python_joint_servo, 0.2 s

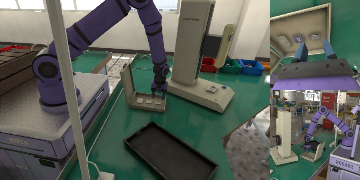R joints -25 49 10 112 -22 20 -36, 696 224 67, -1 0 -100, 100 -4 -1, 49. Camera 719 -629 614, -17 84 -51, 98 20 0
arm.servo_j([-0.430, 0.864, 0.167, 1.962, -0.376, 0.353, -0.632])
arm.gripper.move(0.049)

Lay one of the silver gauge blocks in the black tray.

arm.servo_j([-0.453, 0.925, 0.147, 1.937, -0.381, 0.306, -0.613])
